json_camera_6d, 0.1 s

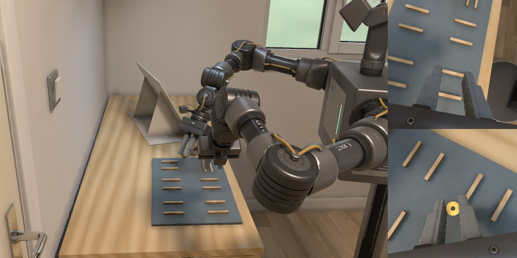R -34 83 1372, -41 91 -10, -75 -27 60, 17. L 56 102 1122, -10 55 83, 99 -2 13, 28. Base. Camera 1483, 4 -93 -37
{"right": {"position": [-0.034, 0.083, 1.372], "rotation": [-0.517, -0.324, -0.792, -0.752, -0.271, 0.601], "gripper": 0.017}, "left": {"position": [0.056, 0.102, 1.122], "rotation": [-0.088, -0.835, 0.544, 0.991, -0.018, 0.133], "gripper": 0.028}, "base": [0.000, 0.000, 0.000]}

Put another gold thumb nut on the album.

{"right": {"position": [-0.034, 0.083, 1.372], "rotation": [-0.516, -0.325, -0.793, -0.752, -0.272, 0.601], "gripper": 0.014}, "left": {"position": [0.056, 0.101, 1.123], "rotation": [-0.086, -0.834, 0.545, 0.991, -0.016, 0.132], "gripper": 0.028}, "base": [0.000, 0.000, -0.118]}
